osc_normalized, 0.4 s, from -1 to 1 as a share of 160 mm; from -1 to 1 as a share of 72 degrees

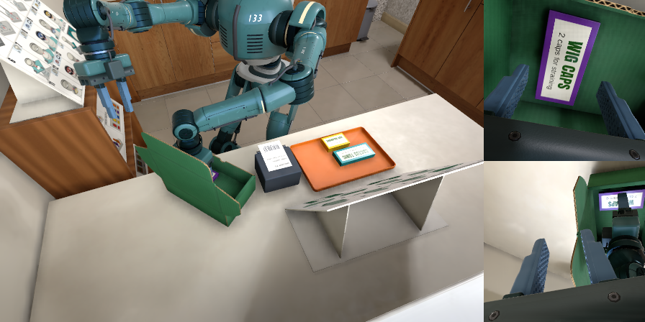R 636 -27 315, 27 25 -93, -96 3 -28, 36. L 571 110 65, 0 -1 -100, 3 100 -1, 74. Base. Camera 895 500 717, -52 -36 -78, -52 85 -4

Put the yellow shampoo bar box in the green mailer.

[0.000, 0.000, 0.000, 0.000, 0.000, 0.000, 0.35, -0.288, 0.495, 0.287, 0.002, 0.020, 0.065, -0.35, 0.000, 0.000, 0.000]
